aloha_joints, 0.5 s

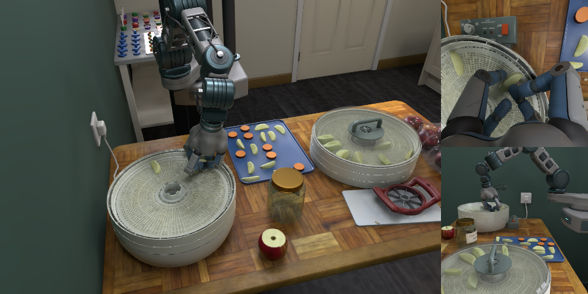R joints 32 -46 39 87 20 65 -51, 593 -56 132, -17 -19 -97, 66 71 -25, 13, tips 0 -34 163, 20 0 125, 0 -3 148, -21 0 125. Torso joints 585. Base. Camera 1352 -114 772, -79 12 -60, 18 98 -5
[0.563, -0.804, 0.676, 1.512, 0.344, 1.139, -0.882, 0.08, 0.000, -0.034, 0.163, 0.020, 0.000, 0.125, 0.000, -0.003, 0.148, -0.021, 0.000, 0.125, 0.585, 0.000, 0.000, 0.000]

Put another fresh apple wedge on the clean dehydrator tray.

[0.569, -0.807, 0.675, 1.519, 0.329, 1.130, -0.871, 0.10, 0.000, -0.041, 0.161, 0.020, 0.000, 0.124, 0.000, -0.005, 0.145, -0.020, 0.000, 0.124, 0.585, 0.000, 0.000, 0.000]
